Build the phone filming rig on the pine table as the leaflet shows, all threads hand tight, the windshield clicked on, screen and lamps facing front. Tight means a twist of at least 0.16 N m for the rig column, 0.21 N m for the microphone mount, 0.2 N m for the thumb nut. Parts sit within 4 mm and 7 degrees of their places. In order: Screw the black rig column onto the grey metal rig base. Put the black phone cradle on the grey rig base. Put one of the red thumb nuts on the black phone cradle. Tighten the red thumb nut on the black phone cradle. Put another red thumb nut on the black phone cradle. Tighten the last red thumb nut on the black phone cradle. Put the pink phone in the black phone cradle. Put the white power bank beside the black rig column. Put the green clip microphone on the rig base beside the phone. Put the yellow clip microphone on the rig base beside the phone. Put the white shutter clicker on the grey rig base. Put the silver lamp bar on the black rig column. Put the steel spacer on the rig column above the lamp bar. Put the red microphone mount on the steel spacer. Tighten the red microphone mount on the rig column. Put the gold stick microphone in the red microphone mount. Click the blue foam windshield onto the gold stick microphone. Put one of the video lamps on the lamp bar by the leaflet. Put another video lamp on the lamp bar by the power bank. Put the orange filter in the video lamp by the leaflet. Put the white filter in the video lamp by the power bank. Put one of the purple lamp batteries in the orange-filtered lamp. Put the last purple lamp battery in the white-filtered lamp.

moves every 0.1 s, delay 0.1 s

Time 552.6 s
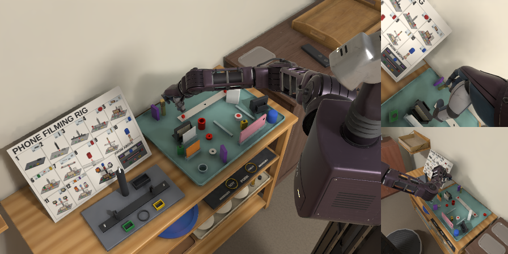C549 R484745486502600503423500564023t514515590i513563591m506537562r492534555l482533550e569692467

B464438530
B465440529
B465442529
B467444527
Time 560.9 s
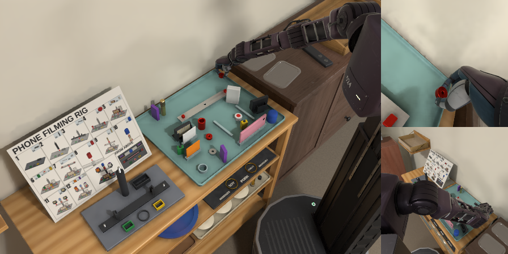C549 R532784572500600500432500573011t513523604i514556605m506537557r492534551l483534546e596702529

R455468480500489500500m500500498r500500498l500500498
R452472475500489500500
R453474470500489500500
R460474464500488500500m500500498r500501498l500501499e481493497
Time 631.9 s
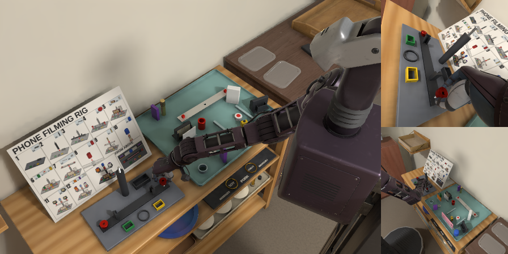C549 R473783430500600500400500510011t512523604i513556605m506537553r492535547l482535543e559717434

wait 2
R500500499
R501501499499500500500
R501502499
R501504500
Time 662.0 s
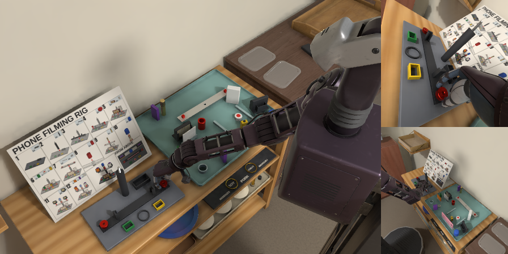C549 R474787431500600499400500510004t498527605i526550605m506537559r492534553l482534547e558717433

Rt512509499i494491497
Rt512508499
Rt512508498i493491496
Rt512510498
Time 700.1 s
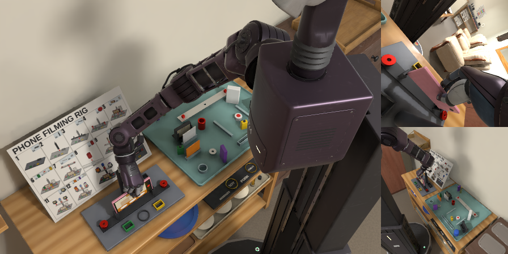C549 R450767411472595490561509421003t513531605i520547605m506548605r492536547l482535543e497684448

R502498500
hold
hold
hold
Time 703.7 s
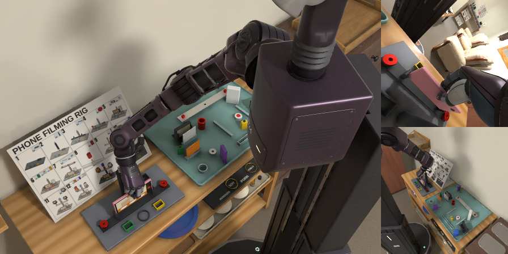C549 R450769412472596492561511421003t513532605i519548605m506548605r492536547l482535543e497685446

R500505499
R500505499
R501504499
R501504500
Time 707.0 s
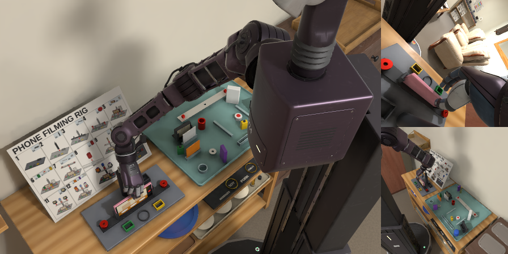C549 R450765412473596494552509415025t512520605i519558606m505557605r492534555l482533549e500684451

R500489499497520498500
R500488499498520498500
R501488499498520497500
R502488500497520497500
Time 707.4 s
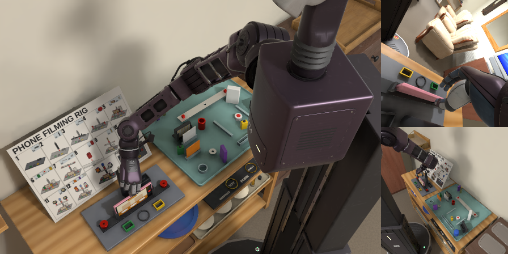C549 R450761412474597498527505404025t512520605i519558606m505557605r492534555l483533550e505684457

R501489500497520498500
R501489500498520498500
R502489500498520498500
R503489501497520498500e510492514
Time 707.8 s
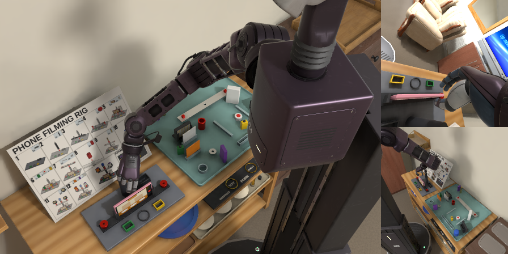C549 R451756412478597501500501400025t512520605i519558606m505557605r492534555l483533550e509682462

R504490503497520498500e510493513
R504493503498520497500
R504500502498520497500
R503507501497520498500
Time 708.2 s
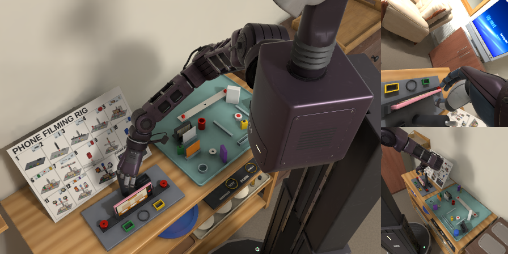C549 R452753413482598504473499404025t512520605i519558606m505557605r492534555l483533550e514680467

R502511500497520498500
R501511500498520498500
R500511499498520498500
R500511499498520498500
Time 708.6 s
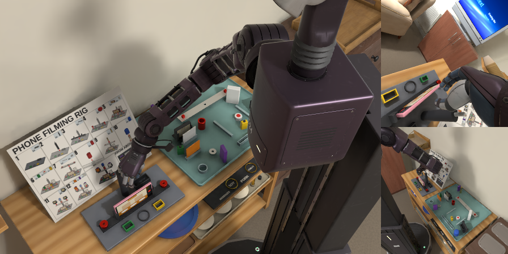C549 R453756414486599504448496415025t512520605i519558606m505557605r492534555l483533550e519684465

R500511499498520498500
R500509500499517498500
R500506500499510499500
hold
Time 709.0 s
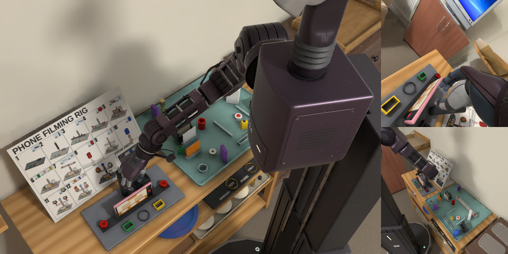C549 R453760414490599505427496432025t512520605i519558606m505557605r492534555l483533550e526690458

R500500499
hold
hold
hold
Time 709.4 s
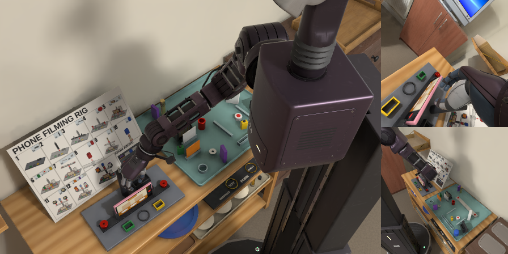C549 R453761414491599504425496434025t512520605i519558606m505557605r492534555l483533550e527691457

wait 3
B499499499
B495496497
R500499499 B488490494
R501499500 B480483491
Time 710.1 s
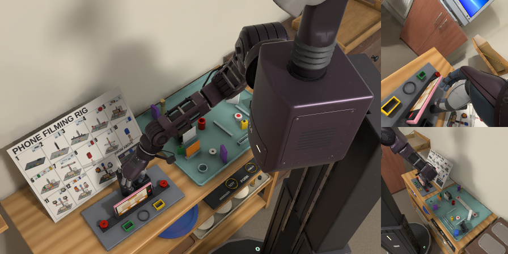C549 R453761415491599505425496434025t512520605i519558606m505557605r492534555l483533550e528691458

B473477487
B467472483
B462467480
B457463478
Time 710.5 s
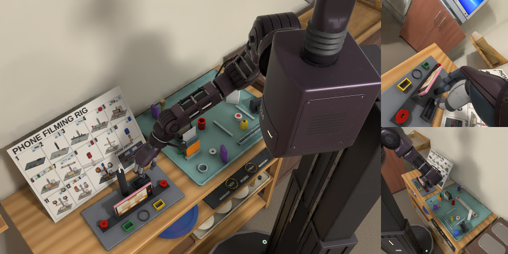C549 R464761429491599505423496437025t512520605i519558606m505557605r492534555l483533550e540691470

B453460476
B449457475
B446455474
B445454473
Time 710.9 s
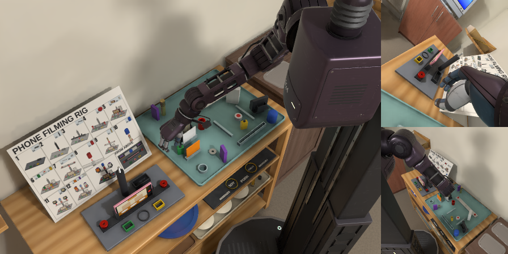C549 R484761456491599505418496442025t512520605i519558606m505557605r492534555l483533550e562691491

B444453472
B446454472
B448457474
B450459475
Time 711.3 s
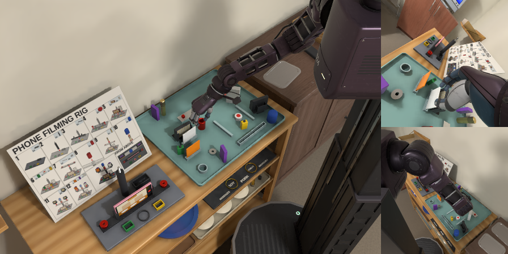C549 R511761485491599506414496449025t512520605i519558606m505557605r492534555l483533550e591691513

B454462477
B460466479
B465469482
B471475485
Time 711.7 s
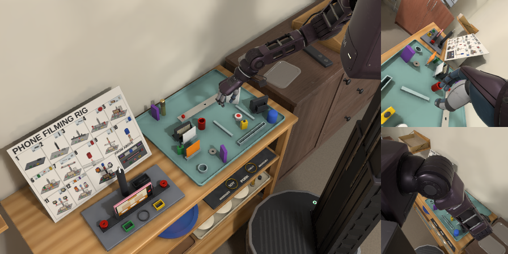C549 R535761507492599507411496455025t512520605i519558606m505557605r492534555l483533550e617691530

B477481489
B485487492
B493493496
hold
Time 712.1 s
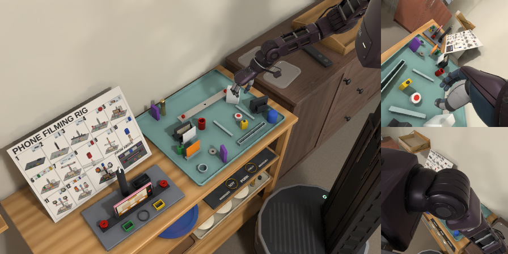C549 R548761518492599507409496458025t512520605i519558606m505557605r492534555l483533550e631691538

hold
hold
hold
hold
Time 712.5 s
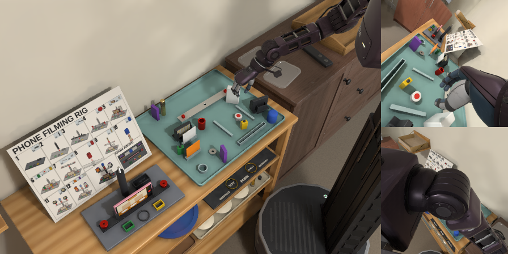C549 R548761518492599507409496458025t512520605i519558606m505557605r492534555l483533550e631691538

R498496508499507500500t500494500i501506500m500507500
R495493515498514499500t500482500i501518500m500519500
R493492520497518498500t501480500i500520500m500521500
R494493522498519498500
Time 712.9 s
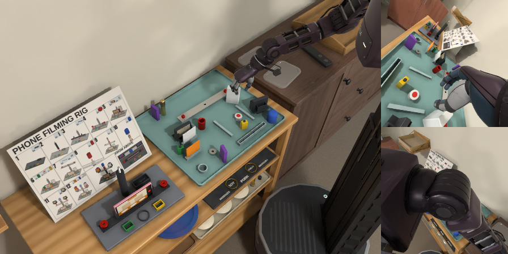C549 R547759522493600506406496466038t512514605i520565606m505565605r492534555l483533550e632692537

R495494523498519499500
R495496522498518499500
R494499522498518499500
R493504521498518498500
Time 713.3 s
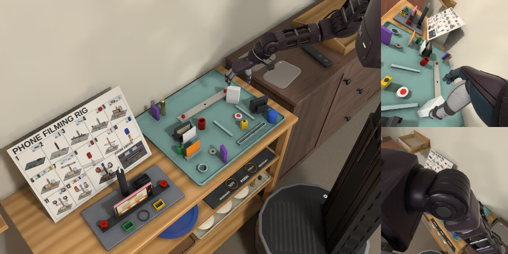C549 R545757531497600504400497491067t513500605i520579606m505579605r492534555l483533550e633694534

R494510517498518498500
R496516512498518499500
R498520505499513499500
R499519501500508500500
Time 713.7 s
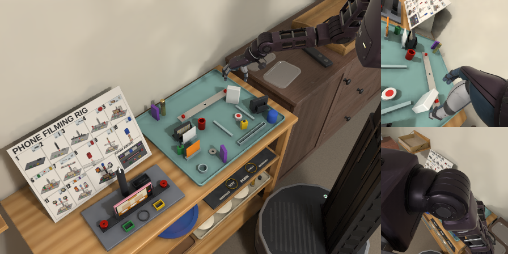C549 R543761538499600500401499516067t513499605i520579606m505580605r492534555l483533550e630697528

R500512499500503500500
R501505499
hold
hold
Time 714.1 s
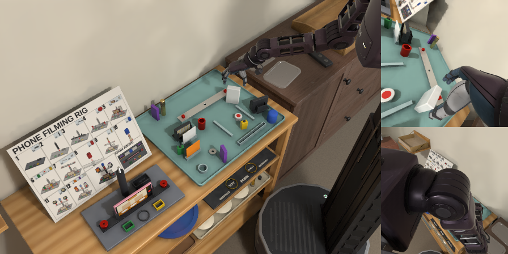C549 R543766538500600500403500523067t513499605i520579606m505580605r492534555l483533550e628699525

hold
R499504498
R498509498500501500500
R498513498
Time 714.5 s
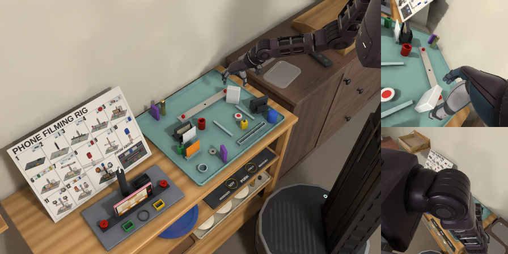C549 R543767538500600500403500523067t513499605i520579606m505580605r492534555l483533550e628699525

R499513499
R500513499
R500512499
R500509499
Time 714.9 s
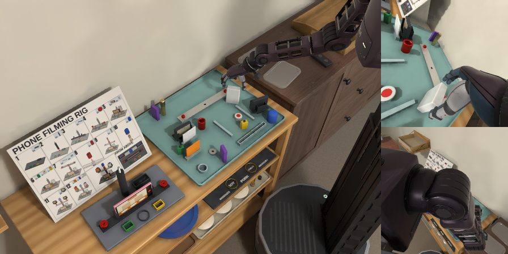C549 R543772538500600500403500524067t513499605i520579606m505580605r492534555l483533550e625699523

R500506499
R500503499
hold
hold
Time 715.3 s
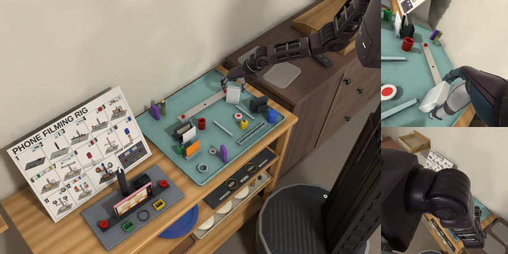C549 R543775538500600500403500524067t513499605i520579606m505580605r492534555l483533550e623699523

hold
Rt500503500i500496500m500495500
hold
Rt500503500i500496500m500495500
Rt499503500i500496500m500495500
Rt499503500i500496500m500495500
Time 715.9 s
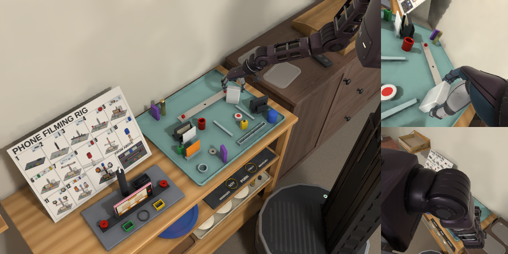C549 R543775538500600500403500524060t513502605i519575606m505575605r492534555l483533550e623699523

Ri500496500m500495500
Rt500503500i500496500m500499500
Ri500496500m500501500
Rt500498500i500501500m500499500
Rt500505500i500498500m500496500r500500499
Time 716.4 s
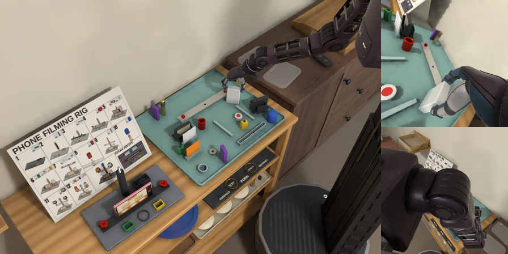C549 R543775538500600500403500524054t512505605i520571606m505570605r492534555l483533550e623699523

Rt501513500i500494500m500492499r500500497l500500498
Rt501518498i500491499m500491498
R500496499m500491498
R500488499t501518498i499491499m500490498r500500498l500500498
R499478498501498500500r500500498
R498468495501493500500r500500498l501500498
